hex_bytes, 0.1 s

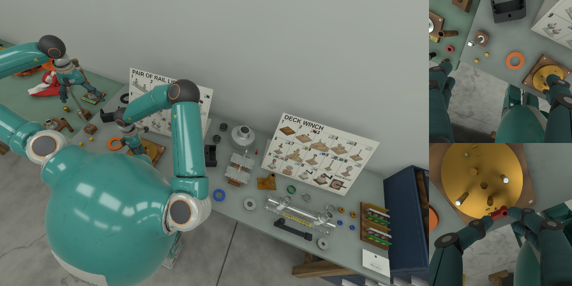R -281 869 502, 1 100 -10, 74 -7 -67, 23, tips 0 -19 145, 12 18 148, -12 24 147. L -494 688 656, 0 100 1, 100 0 6, 126, tips 0 75 145, 12 -74 147, -12 -74 147. Base. Camera 954, 7 83 56, 100 -9 0

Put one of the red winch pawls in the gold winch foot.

7D67C5829800800800EFA800800800800800800800800800800800800800800800000800800800800800800800800800800800800
